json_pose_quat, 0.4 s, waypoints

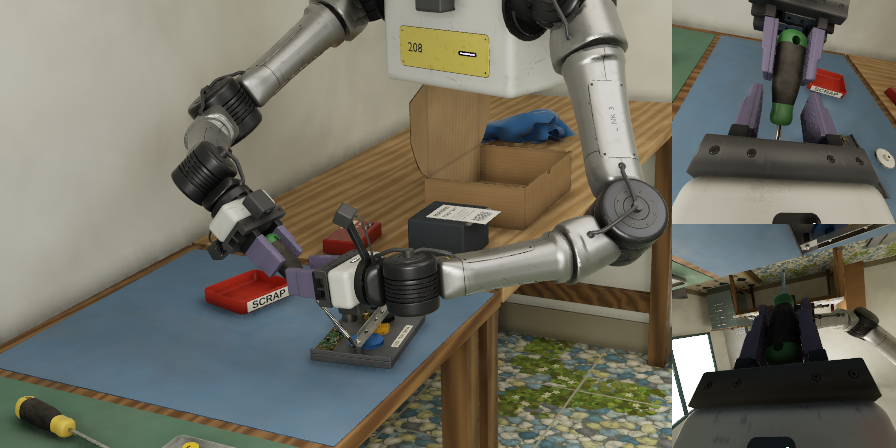R 548 116 159, -20 74 -64, -97 -26 0, 33. L 536 159 140, 26 -96 -10, -97 -26 1, 46. Base. Camera 1454 1329 707, -61 -73 -31, -76 65 -5
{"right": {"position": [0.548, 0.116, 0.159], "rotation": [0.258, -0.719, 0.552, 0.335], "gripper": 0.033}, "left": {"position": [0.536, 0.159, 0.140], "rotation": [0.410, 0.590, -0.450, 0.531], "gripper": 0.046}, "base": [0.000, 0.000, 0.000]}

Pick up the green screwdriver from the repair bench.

{"right": {"position": [0.550, 0.105, 0.173], "rotation": [0.210, -0.741, 0.575, 0.275], "gripper": 0.000}, "left": {"position": [0.528, 0.172, 0.153], "rotation": [0.402, 0.599, -0.449, 0.527]}}
